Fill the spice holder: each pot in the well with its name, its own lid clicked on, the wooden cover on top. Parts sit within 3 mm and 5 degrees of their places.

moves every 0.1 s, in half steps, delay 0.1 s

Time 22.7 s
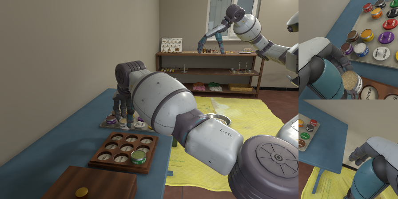C520 R601534565500600500409500541119t521486652i530630654m506630655e713540600 L473587431500600501554501416044t521474653i534410655m509409654e555564320

L494504389
L495506398
L496510410
L498516435
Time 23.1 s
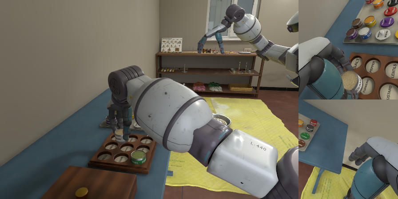C520 R601534565500600500409500541119t521486652i530630654m506630655e713540600 L472588405500600501554501416044t521474653i534410655m509409654e564561307

L497520459
L498516482
hold
hold
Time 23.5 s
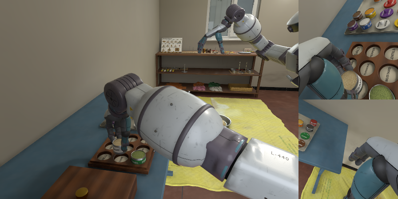C520 R601534565500600500409500541119t521486652i530630654m506630655e713540600 L472591396500600501554501416044t521474653i534410655m509409654e569560302

hold
hold
L502516499e504494495
L502532499
